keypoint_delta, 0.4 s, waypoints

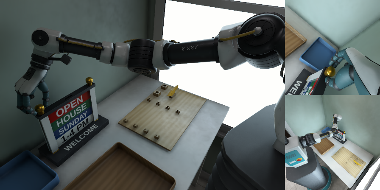R -342 441 529, 0 100 0, -52 0 -85, 34, tips 15 22 124, 24 71 125, 6 71 125, -10 40 66, -21 39 60. Base. Camera 698, 2 58 81, 100 -3 0

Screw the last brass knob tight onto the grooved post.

R501500501502499505498500497t500500500m500500500r500500500l500500500 B500500500
